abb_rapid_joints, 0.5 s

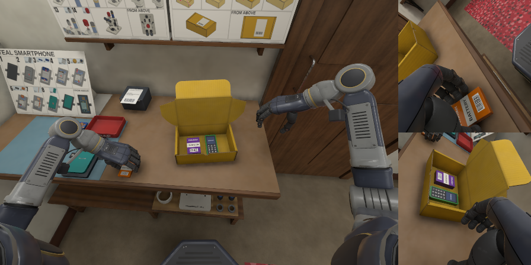R joints 52 59 -45 87 83 -101 -47, 487 -251 165, 2 5 -100, 36 93 6, 60, tips 15 9 124, 21 84 126, 4 84 125, -13 85 122, -28 87 109. L joints 72 51 -75 87 87 -95 -87, 410 278 15, 7 -1 -100, 12 99 0, 52, tips 15 -13 124, 21 -83 125, 4 -76 125, -13 -76 121, -28 -78 109. Torso joints 548. Base. Head 0 50. Camera 110 0 585, 64 0 -77, 0 -100 0
T_ROB_R: MoveAbsJ [52.4,58.9,-44.6,86.9,83.1,-101.2,-47.2], vmax, fine, tool0;
T_ROB_R: g_MoveTo 59.9;
T_ROB_R: Set_thumb [14.9,9.1,124.4];
T_ROB_R: Set_index [21.0,84.0,125.5];
T_ROB_R: Set_middle [4.1,83.9,124.9];
T_ROB_R: Set_ring [-12.7,85.1,121.9];
T_ROB_R: Set_little [-27.6,86.9,109.2];
T_ROB_L: MoveAbsJ [72.4,51.3,-74.6,87.1,87.3,-95.4,-87.2], vmax, fine, tool0;
T_ROB_L: g_MoveTo 51.9;
T_ROB_L: Set_thumb [14.8,-12.8,124.3];
T_ROB_L: Set_index [21.1,-83.3,125.1];
T_ROB_L: Set_middle [4.0,-75.9,125.5];
T_ROB_L: Set_ring [-12.7,-75.5,121.3];
T_ROB_L: Set_little [-27.6,-77.7,109.3];
Set_torso [548.4];
Set_base [0.0,0.0,0.0];
Set_head [-0.1,49.9];

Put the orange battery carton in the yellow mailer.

T_ROB_R: g_MoveTo 59.6;
T_ROB_R: Set_thumb [15.0,9.9,124.4];
T_ROB_R: Set_index [20.9,83.7,125.5];
T_ROB_R: Set_middle [4.2,83.7,124.9];
T_ROB_R: Set_ring [-12.7,84.5,121.9];
T_ROB_L: MoveAbsJ [72.3,51.3,-74.7,87.0,87.1,-95.3,-87.2], vmax, fine, tool0;
T_ROB_L: g_MoveTo 33.0;
T_ROB_L: Set_thumb [15.7,-14.0,124.4];
T_ROB_L: Set_index [21.0,-76.5,125.2];
T_ROB_L: Set_middle [4.0,-72.4,125.6];
T_ROB_L: Set_ring [-12.7,-67.2,121.3];
T_ROB_L: Set_little [-27.7,-67.7,109.3];
